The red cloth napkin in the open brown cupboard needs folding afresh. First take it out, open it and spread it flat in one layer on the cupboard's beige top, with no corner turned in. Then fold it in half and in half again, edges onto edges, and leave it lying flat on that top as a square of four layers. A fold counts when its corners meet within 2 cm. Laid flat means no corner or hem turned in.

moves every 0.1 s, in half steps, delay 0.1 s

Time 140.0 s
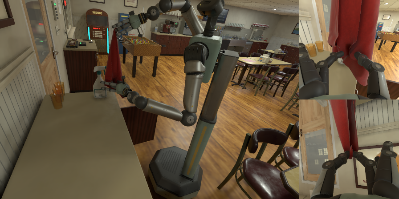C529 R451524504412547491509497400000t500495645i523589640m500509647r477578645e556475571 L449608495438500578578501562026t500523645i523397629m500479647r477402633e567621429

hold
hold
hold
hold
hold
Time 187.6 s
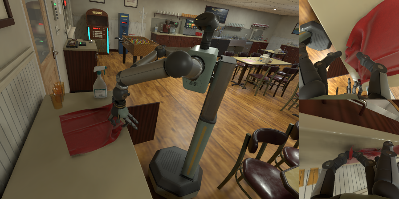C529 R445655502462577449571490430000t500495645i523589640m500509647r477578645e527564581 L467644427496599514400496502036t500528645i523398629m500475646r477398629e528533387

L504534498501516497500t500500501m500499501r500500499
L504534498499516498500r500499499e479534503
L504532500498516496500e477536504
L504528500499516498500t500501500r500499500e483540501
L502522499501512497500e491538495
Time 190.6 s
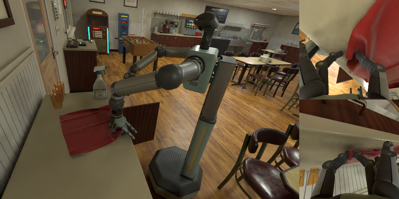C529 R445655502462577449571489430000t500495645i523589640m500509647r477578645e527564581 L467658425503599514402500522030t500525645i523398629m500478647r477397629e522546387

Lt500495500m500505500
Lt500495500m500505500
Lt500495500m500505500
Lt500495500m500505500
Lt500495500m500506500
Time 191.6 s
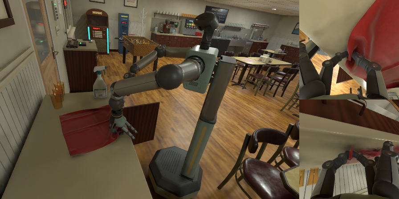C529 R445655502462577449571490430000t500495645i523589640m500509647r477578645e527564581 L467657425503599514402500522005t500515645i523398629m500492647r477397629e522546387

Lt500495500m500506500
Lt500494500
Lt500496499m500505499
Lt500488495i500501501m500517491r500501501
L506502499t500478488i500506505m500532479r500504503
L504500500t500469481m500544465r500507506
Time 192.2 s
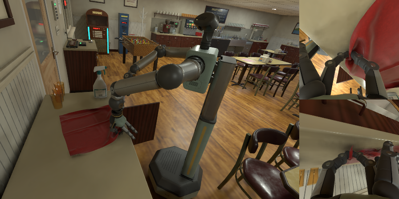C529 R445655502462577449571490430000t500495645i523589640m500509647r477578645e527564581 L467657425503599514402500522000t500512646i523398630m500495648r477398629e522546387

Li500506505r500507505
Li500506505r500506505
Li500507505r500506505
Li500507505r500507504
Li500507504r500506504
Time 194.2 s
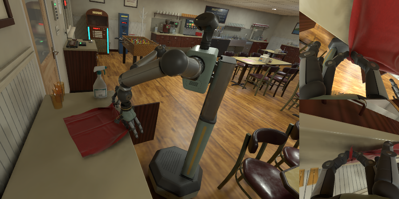C529 R445655502462577449571489430000t500495645i523589640m500509647r477578645e527564581 L483649427513599505421507561000t500512646i523422645m500496648r477423645e524533389

L537500505497524499500
L537500505499522498500
L535500504499522498500
L530498504499520498500
L526498504500516500500
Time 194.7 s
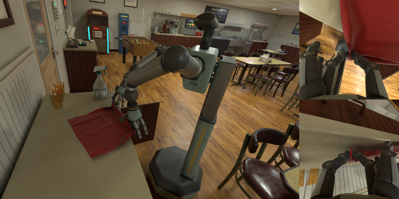C529 R445655502462577449571489430000t500495645i523589640m500509647r477578645e527564581 L492649428515599501436509577000t500512646i523422645m500496648r477423645e525529390

hold
L505498502500502500500
hold
hold
hold
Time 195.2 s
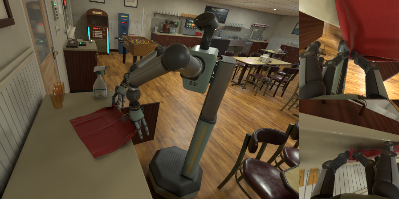C529 R445655502462577449571489430000t500495645i523589640m500509647r477578645e527564581 L494649428515599501440509580000t500512646i523422645m500496648r477423645e526528391

hold
hold
hold
L501514497498502501500
L498528496498504501500
L498534496500504500500
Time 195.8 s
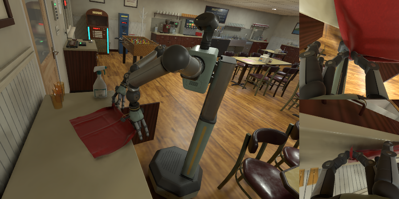C529 R445655502462577449571490430000t500495645i523589640m500509647r477578645e527564581 L494651428515599500441509580000t500512646i523422645m500496648r477423645e525530390

L498530496500504500500
L502516499
hold
hold
hold
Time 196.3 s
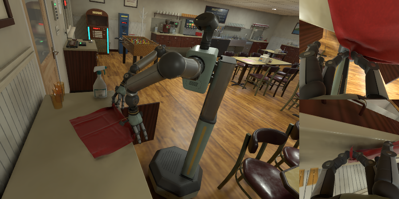C529 R445655502462577449571490430000t500495645i523589640m500509647r477578645e527564581 L493657428515599500443509581000t500512646i523422645m500496648r477423645e523536389

Lm500524486r500499499
Lt500491495i500494497m500513491r500493496
Lt500506498i500486492m500493497r500486492
Lt500516499i500481489m500479499r500481489
L504498500t500519500i500483489m500476500r500483489
Lt500515500i500487490r500486490
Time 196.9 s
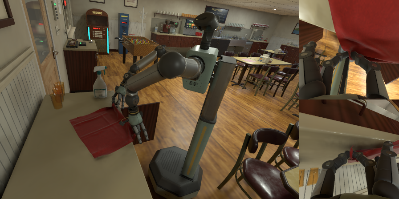C529 R445655502462577449571490430000t500495645i523589640m500509647r477578645e527564581 L493657428515599500443509581008t500516645i523411639m500491646r477411639e523535389

Lt500508500m500490500
Lt500503500m500497500
hold
Li500499499
hold
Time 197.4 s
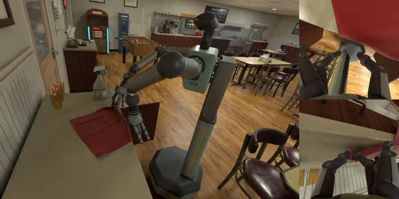C529 R445655502462577449571490430000t500495645i523589640m500509647r477578645e527564581 L493657427515599500443509581041t500530645i523398629m500472647r477397629e523535389

hold
L502472499500500504500t500502500m500498500
L498446496499498507500t500506500m500494500
L494420492500496509500t500509500m500491500
L484408488499494512500t500511500m500489500
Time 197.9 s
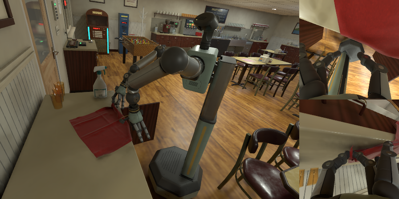C529 R445655502462577449571489430000t500495645i523589640m500509647r477578645e527564581 L492651427512599499442508581044t500531645i523398629m500470647r477397629e525529390

L453420479497494512500t500512500m500488500
L423446471495496513500t500513500m500488500
L404466466494498511500t500513500m500488500
L399478466494498511500t500512500m500490500
L401482465494496511500t500508500
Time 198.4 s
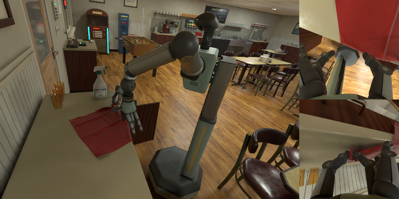C529 R445655502461577449571490430000t500495645i523589640m500509647r477578645e527564581 L477634420501600496438504579076t500547645i523398629m500454647r477397629e530518393

L401480465493496514500e457508521
L404480466493496514500
L401480465492498512500
L401480465494498511500
L407482469495496513500
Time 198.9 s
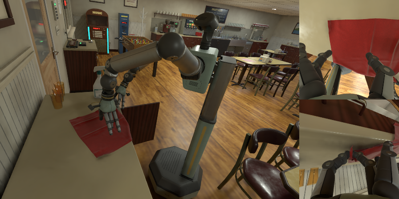C529 R445655502461577449571490430000t500495645i523589640m500509647r477578645e527564581 L449629410491599490435502576089t500554645i523398629m500448647r477397629e519521399

L428486475494498511500
L453490484497498508500
L479490492
L497494497499500503500
L503496501
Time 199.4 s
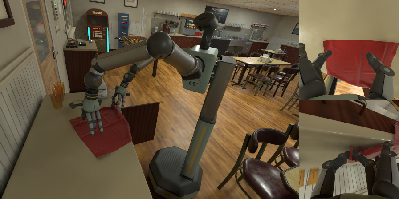C529 R445655502462577449571489430000t500495645i523589640m500509647r477578645e527564581 L431626404485598487434500575090t500554645i523398629m500448647r477397629e511522405

hold
hold
hold
hold
hold
L508512514497498503500t500501500m500498500
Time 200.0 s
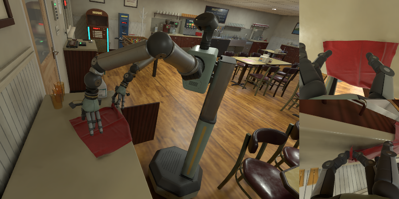C529 R445655502462577449571489430000t500495645i523589640m500509647r477578645e527564581 L431626404484598487434500575090t500554645i523398629m500448647r477397629e511522405

Rt500519488i500503498m500468479r500505497 L513532529494498505500t500505500m500495500
Rt500497496i500504497m500492493r500514492 L518552545493496508500t500508500m500492500
Rt500480500i500511492m500514499r500522486 L520564555491494509500t500511500m500490500
Rt500477500i500509493m500518500 L523568560490494511500t500512500m500489500
Rt500475501i500509493m500522501r500513491 L521566556490496511500t500512499m500489499
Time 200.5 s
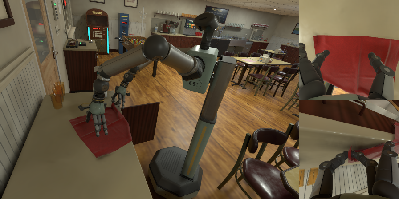C529 R445655502462577449571490430006t500488644i523593637m500512645r477593636e527564581 L434639414479596480431500573106t500562645i523398629m500439647r477397629e507525406

Rt500487500i500505496m500511501 L518556545493496508500
Rt500495500i500504497m500503500 L513542529496498506500
Ri500504496r500501499 L509534516t500502500
Rt500501500 L504530505
Ri500504497 L503528501
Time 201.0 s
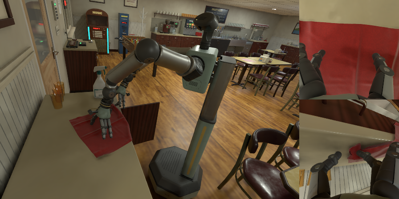C529 R445655502462577449571490430038t500471645i523600632m500527646r477602630e527564581 L437652423474593474430500571125t500572645i523398629m500430646r477397629e500530412

Rt500501500 L503526501
Rr500502498 L503514501
L503502501
hold
hold
R504478500
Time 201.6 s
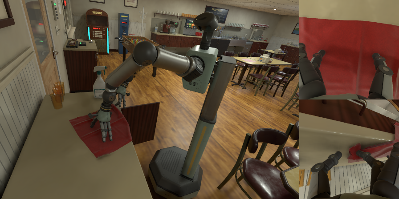C529 R445655502462577449571490430037t500472645i523603629m500526646r477601631e527564581 L437657423474593475430500571125t500572645i523398629m500430646r477397629e497533414

R505460502
R512448503502498499500
R523446507504494500500
R542444510509488500500
R552448514511486500500
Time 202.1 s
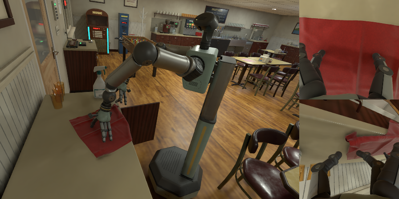C529 R447645502463578450572491432037t500472645i523603629m500526646r477601631e528557584 L437657423474593475430500571125t500572645i523398629m500430646r477397629e497533414

R549458511511486500500
R536472508508490499500
R520484504e504478498
R506494504
hold
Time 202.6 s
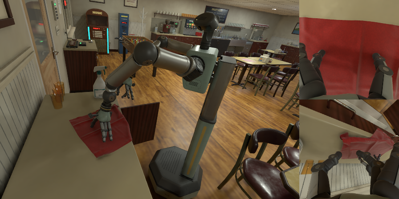C529 R457636505467582453579496438037t500472645i523603629m500526646r477601631e530545589 L437657423474593475430500571125t500572645i523398629m500430646r477397629e497533414

hold
hold
R501512497503506501500m500501500
R495528494505514502500
R491542489505520502500
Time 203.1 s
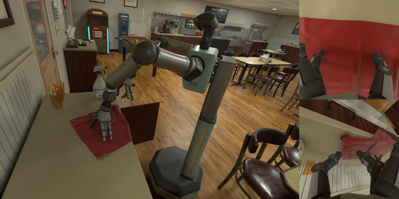C529 R456639505466582455577496436037t500472645i523603629m500526646r477601631e530545588 L437657423474593475430500571125t500572645i523398629m500430646r477397629e497533414

R487548491505524502500
R490546493505520502500
R494536496504512500500
R497530497
R497530499501502502500e497542493
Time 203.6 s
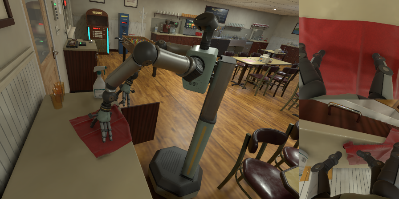C529 R453650503459584464566500425037t500472645i523603629m500527646r477601631e527553580 L437657423474593475430500571125t500572645i523398629m500430646r477397629e497533414

R500530500e499550498
R501528502e501548502
R500516500
hold
R504496500500500500500
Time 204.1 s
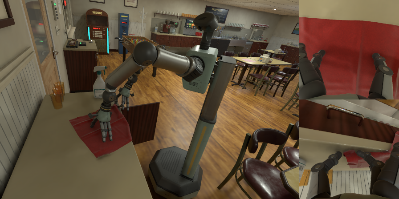C529 R452657502458584464565500424037t500472645i523603629m500527646r477601631e527563580 L436657423474593475430500571125t500572645i523398629m500430646r477397629e497533414

hold
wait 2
L503498501
R502500499 L503500501
R502502499 L503502501
R503504501 L503502501
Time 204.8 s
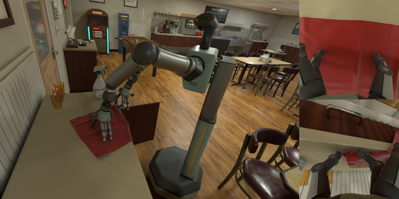C529 R452657502459584464565500424037t500472645i523603629m500527646r477601631e527563580 L437657423474593475430500571125t500572645i523398629m500430646r477397629e497533414

L503502501
R503504501t500499500 L503502503
hold
L504502500
R503502501
Rt500499501 Lt500499500
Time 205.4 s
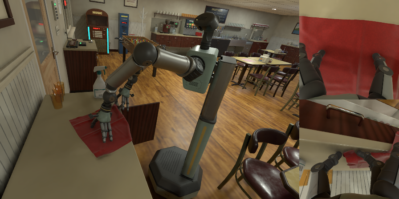C529 R452657502458584465565501424037t500472644i523603629m500527646r477601631e527563579 L437658423474593475430499571126t500573645i523398629m500429646r477397629e497534414

hold
Lm500500501
hold
Rt500503500m500497500r500502498
Rt500505500m500496500
R503502501m500496500 Lm500501500
Rt500505500m500496500r500502498 Lt500498501
Rt500505500m500496500
